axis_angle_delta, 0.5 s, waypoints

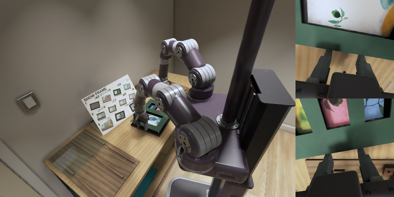R 324 -477 56, 1 -2 -100, 97 -25 1, 50. L 406 -160 60, 1 2 -100, -97 25 0, 50. Base. Camera 89 534 870, 28 -75 -60, -96 -28 -9

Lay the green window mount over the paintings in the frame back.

right position: -0.1 0.8 -2.3; rotation: 0.95 0.18 -0.27 1.5; gripper: 5.0
left position: 0.0 -0.8 -2.0; rotation: -0.88 -0.01 -0.48 1.6; gripper: 5.0
base: 0.0 0.0 0.0
